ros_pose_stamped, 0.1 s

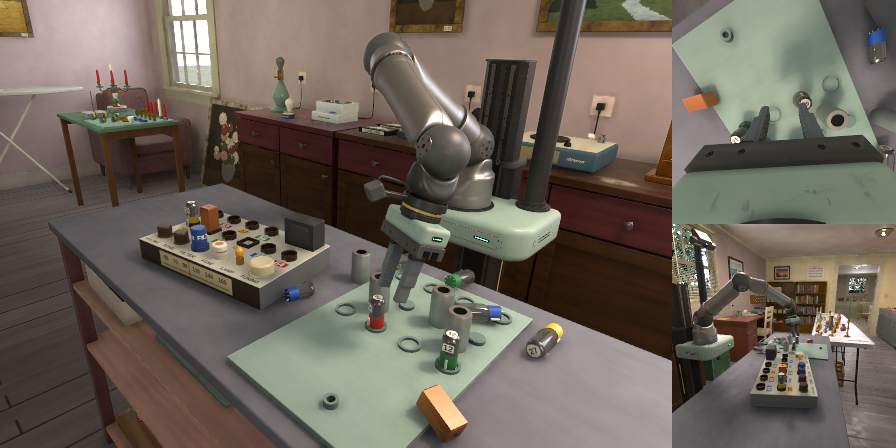R 616 197 107, 27 -12 -96, -39 -92 0, 41. Base. Camera 1118 555 460, -67 -65 -37, -70 71 2
pose: {position: {x: 0.6156, y: 0.1974, z: 0.1074}, orientation: {x: 0.969, y: -0.199, z: 0.145, w: 0.030}}
gripper: {position: 0.0414}
base: {forward: 0.0000, left: 0.0000, turn_left: 0.000}

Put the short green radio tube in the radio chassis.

pose: {position: {x: 0.6115, y: 0.2556, z: 0.1032}, orientation: {x: 0.975, y: -0.162, z: 0.152, w: 0.021}}
